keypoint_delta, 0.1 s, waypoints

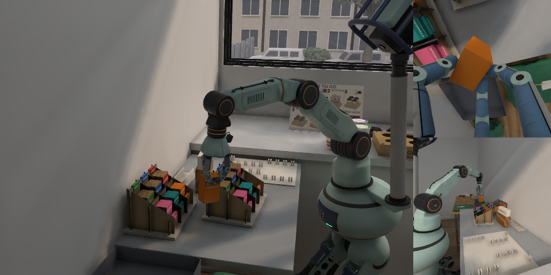R 26 523 1274, -5 100 6, 48 8 -87, 34, tips 0 -47 146, 13 7 147, -12 7 147. Base. Camera 750, 0 29 96, 100 -1 0

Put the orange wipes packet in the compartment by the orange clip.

R564486598492499481494499518t500506499i500496499m500496499 B500500500
